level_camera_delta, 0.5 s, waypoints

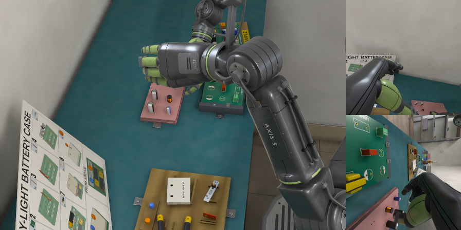R -16 954 1068, -63 74 -23, 32 -2 -95, 26, tips 14 18 125, 15 75 126, 6 43 74, -10 41 66, -21 39 59. L -20 560 726, -6 55 83, 100 -1 8, 96, tips 15 12 123, 21 -106 124, 4 -106 125, -13 -107 122, -28 -104 102. Base. Camera 1022, -4 71 70, 100 5 0

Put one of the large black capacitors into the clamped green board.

R418509513500469502499t500500500i500500500r500500500l501500499 L501500500500500500500 B500500500
